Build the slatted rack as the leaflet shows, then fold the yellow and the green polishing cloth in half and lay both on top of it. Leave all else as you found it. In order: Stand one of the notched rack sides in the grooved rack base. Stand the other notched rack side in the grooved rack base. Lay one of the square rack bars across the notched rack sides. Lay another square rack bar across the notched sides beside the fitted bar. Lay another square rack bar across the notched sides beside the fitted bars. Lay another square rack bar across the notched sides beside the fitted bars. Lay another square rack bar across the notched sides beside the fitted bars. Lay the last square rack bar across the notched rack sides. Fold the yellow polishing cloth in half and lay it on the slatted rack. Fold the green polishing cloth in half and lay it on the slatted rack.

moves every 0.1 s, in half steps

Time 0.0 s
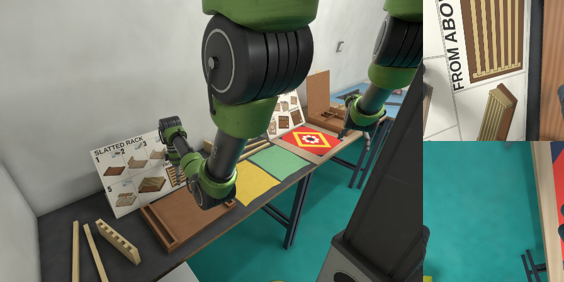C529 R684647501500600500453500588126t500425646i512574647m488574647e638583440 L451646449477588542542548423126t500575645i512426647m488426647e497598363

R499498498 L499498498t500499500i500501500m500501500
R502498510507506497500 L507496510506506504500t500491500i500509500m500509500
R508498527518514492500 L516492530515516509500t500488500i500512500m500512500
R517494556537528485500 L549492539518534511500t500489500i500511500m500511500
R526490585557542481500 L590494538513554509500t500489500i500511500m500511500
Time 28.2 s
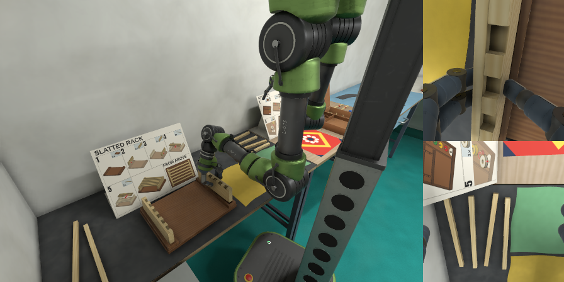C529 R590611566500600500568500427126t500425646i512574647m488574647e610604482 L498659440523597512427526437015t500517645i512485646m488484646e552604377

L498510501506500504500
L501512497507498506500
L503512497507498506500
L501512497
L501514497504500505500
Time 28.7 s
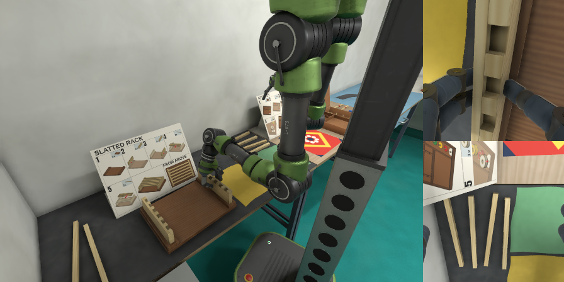C529 R590611566500600500568500427126t500425646i512574647m488574647e610604482 L498662440521597516427526437015t500517645i512485646m488484646e553603375

L503514497
hold
hold
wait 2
Lt500490496i500508497m500508497
L501496497t500501500i500501500m500501500
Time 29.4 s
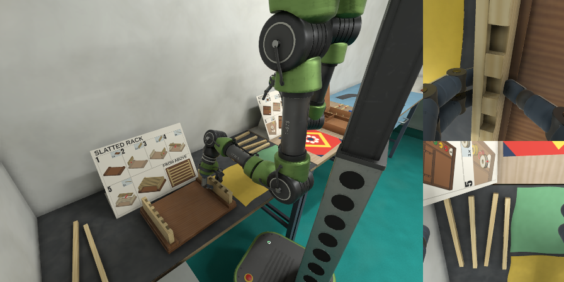C529 R590611566500600500568500427126t500425646i512574647m488574647e610604482 L498663440519597517426526438016t500517645i512485646m488484646e554603374

L501472497t500502500i500499500m500499500
L503444501500502500500t500500499
L516422521501512502500t500500499i500498500m500498500
L534420546499524503500t500502500i500497500m500497500
L559446581498542505500t500506501i500493500m500493500
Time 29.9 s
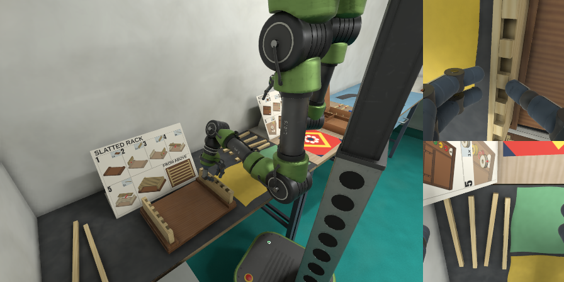C529 R590611566500600500568500427126t500425646i512574647m488574647e610604482 L500653443519597515422524443024t500523645i512482646m488482646e553603374

L576480608494554507500t500506501m500494500
L591506628495564509500t500501500
L597520636495568509500t500494499
L599524635498570510500
L598524633500568509500t500498500
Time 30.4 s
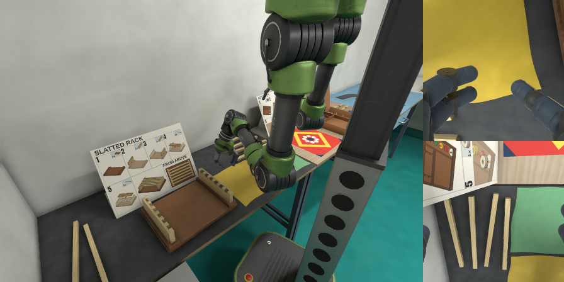C529 R590611567500600500568500427126t500425646i512574647m488574647e610604482 L517654467517599504404517479033t500526646i512476646m488476646e545604384

L598526633500568509500
L598526633502568510500t500499500
L598526633502570510500
L598524633504570509500
L598524633504570509500
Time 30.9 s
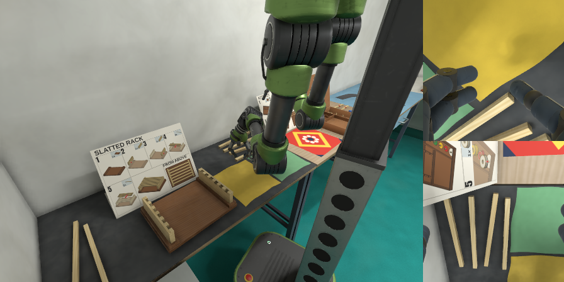C529 R590611566500600500568500427126t500425646i512574647m488574647e610604482 L535659493510599497404511524032t500525646i512476646m488476646e545603402

L597524632505570511500
L595524632507568510500
L595524632509568509500
L595524631508568507500
L591526623508566507500
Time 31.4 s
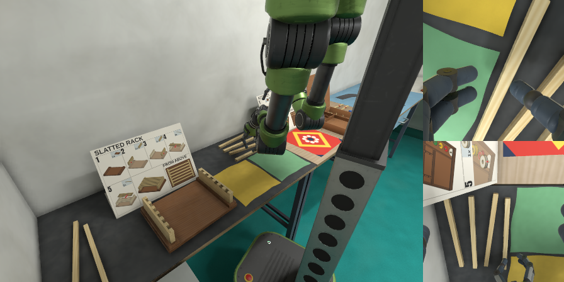C529 R590611566500600500568500427126t500425646i512574647m488574647e610604482 L551663516503600497421504561032t500525646i512476646m488476646e550597422

L573532598507552506500
L552538566506536504500
L526532534504520500500
L513520514
hold
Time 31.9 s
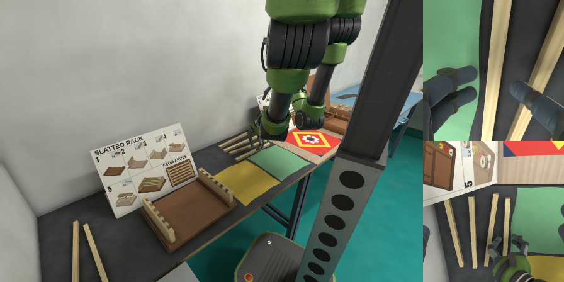C529 R590611566500600500568500427126t500425646i512574647m488574647e610604482 L561669530500600500438500579032t500525646i512476646m488476646e555590435

L502502499502502499500
hold
hold
L501510497
L501522497500502500500t500497500i500502500m500502500
L501530497t500496499
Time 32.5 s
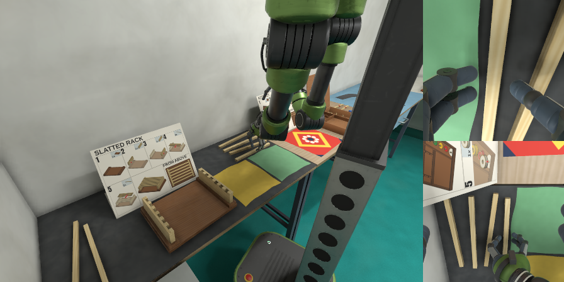C529 R590611566500600500568500427126t500425646i512574647m488574647e610604482 L561670530500600500439500579032t500525646i512476646m488476646e555589435

L501530497t500497500i500503500m500503500
L501522497t500495500i500505500m500504500
L500512500m500504500
Lt500495500i500505500m500504500
Lt500495500i500505500m500504500
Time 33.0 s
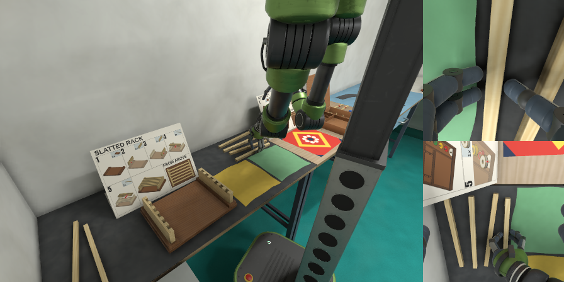C529 R590611566500600500568500427126t500425646i512574647m488574647e610604482 L561675531500600500439500580020t500519645i512482646m488481646e556588437

Lt500495500i500505500m500504500
Lt500495500i500505500m500504500
Lt500499500i500501500m500504500
Lt500499500m500501500
Lt500494497i500505498m500503498
Lt500489495i500508497m500507497
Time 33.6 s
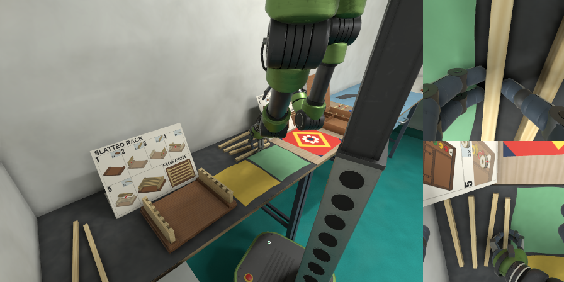C529 R590611566500600500568500427126t500425646i512574647m488574647e610604482 L561675531500600500439500580014t500516646i512485647m488485647e556588438

Lt500486494i500511496m500509496
L501492497
L501470497t500489496m500510497
L501440497
L501402497
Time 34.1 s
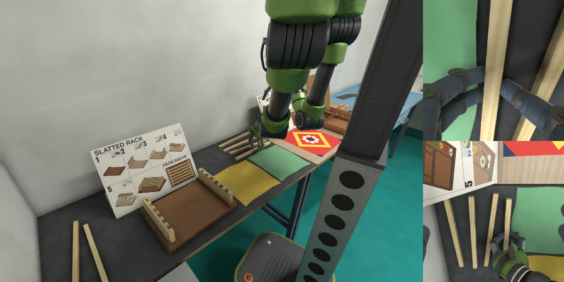C529 R590611566500600500568500427126t500425646i512574647m488574647e610604482 L561672531500600500439500580011t500513645i512485647m488485646e555589436

L500370496
L497352488
L489346476
L472366447
L453394416498498501500
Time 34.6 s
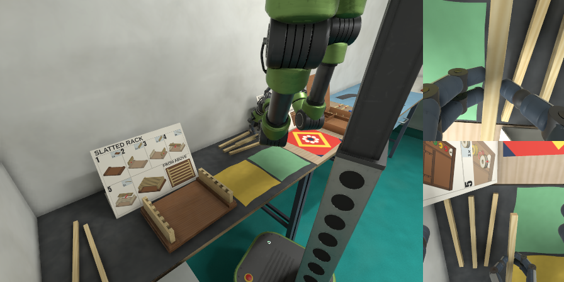C529 R590611566500600500568500427126t500425646i512574647m488574647e610604482 L560649529500600501439500580011t500514645i512486647m488485646e553593429

L435434387
L425466369
L419486361
L418496359498498501500
L417498360
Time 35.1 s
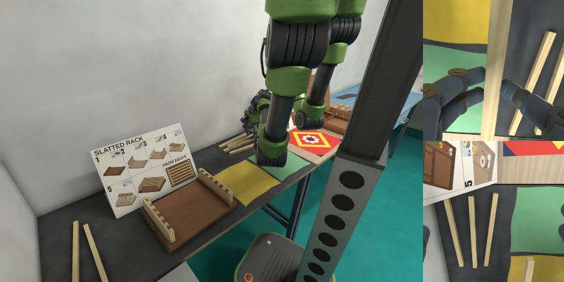C529 R590611566500600500568500427126t500425646i512574647m488574647e610604482 L548638508500600500439500579011t500514645i512486647m488485646e547602407

L418500359
L418500357500498500500
L418500357
L418500357500498500500
L420500358
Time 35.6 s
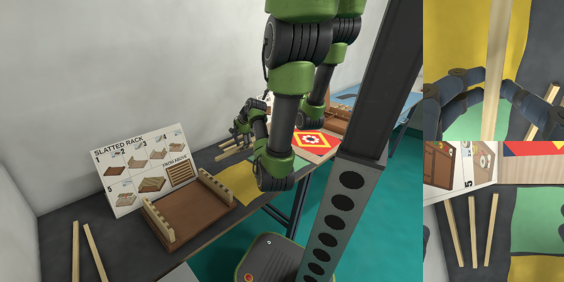C529 R590611566500600500568500427126t500425646i512574647m488574647e610604482 L530638478501600501438500578011t500514645i512486647m488485646e545604380

L420498358499498503500
L421500360
L423504364499498503500
L427510373
L445526404500498500500
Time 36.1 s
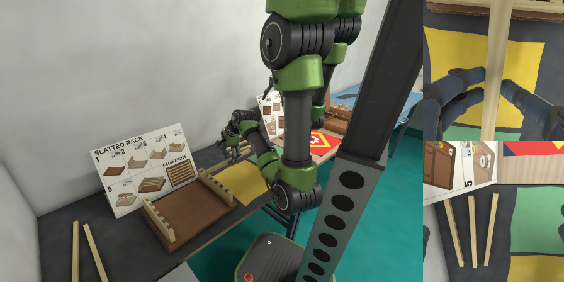C529 R590611566500600500568500427126t500425646i512574647m488574647e610604482 L516638454500600500437500578011t500514645i512486647m488485646e555600358

L466540439
L486536469
L494524487
hold
hold
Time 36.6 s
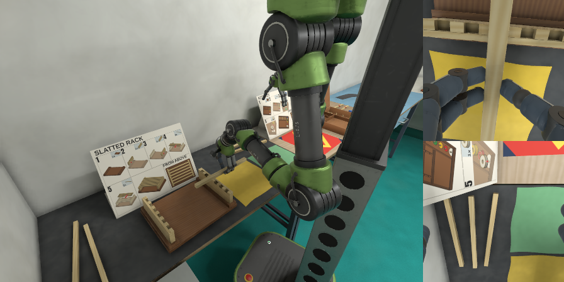C529 R590611566500600500568500427126t500425646i512574647m488574647e610604482 L510644444500600500436500577011t500514645i512486647m488485646e561598354

hold
hold
B501504500
B503514500
B507528499
B510542499
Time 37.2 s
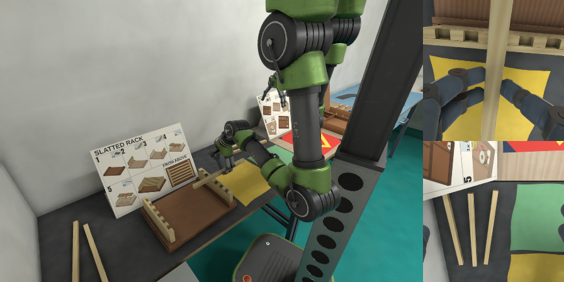C529 R587612564499600500568500427126t500425646i512574647m488574647e606604479 L507644441500600500436500577011t500514645i512486647m488485646e557598351

B513553499
B514560500
B515561499
B513557499
B512549499
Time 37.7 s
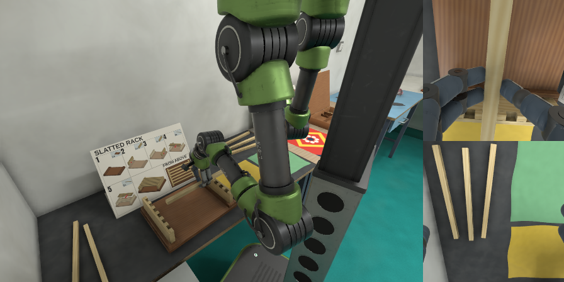C529 R563611543500600501568500427126t500425646i512574647m488574647e583604460 L482645421501600501437500577011t500514645i512486647m488485646e534598332

B509537500
B506523500
hold
hold
hold
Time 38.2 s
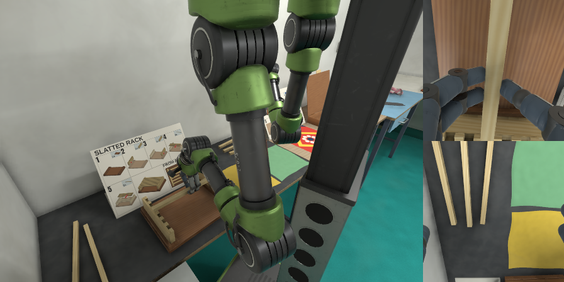C529 R554611536500600500568500427126t500425646i512574647m488574647e574604453 L474644414500600501437500577011t500514645i512486647m488485646e525598324

hold
hold
hold
hold
hold
